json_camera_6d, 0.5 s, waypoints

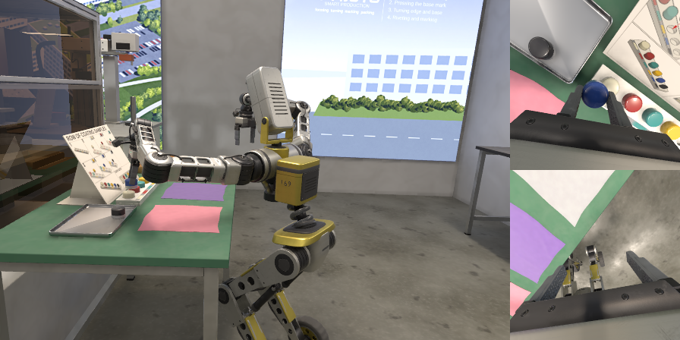R -50 -142 1782, -5 97 22, 59 -15 79, 110. L -474 38 1370, -24 96 12, -41 -21 89, 43. Base. Camera 460, 5 -97 -22
{"right": {"position": [-0.050, -0.142, 1.782], "rotation": [-0.806, -0.166, 0.568, 0.590, -0.152, 0.793], "gripper": 0.110}, "left": {"position": [-0.474, 0.038, 1.370], "rotation": [-0.879, -0.161, -0.448, -0.413, -0.210, 0.886], "gripper": 0.043}, "base": [0.000, 0.000, 0.000]}

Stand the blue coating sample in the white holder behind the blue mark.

{"right": {"position": [-0.050, -0.142, 1.782], "rotation": [-0.806, -0.166, 0.568, 0.590, -0.152, 0.793], "gripper": 0.110}, "left": {"position": [-0.492, -0.005, 1.556], "rotation": [-0.951, -0.283, 0.126, 0.189, -0.209, 0.959], "gripper": 0.034}, "base": [0.000, 0.000, 0.000]}
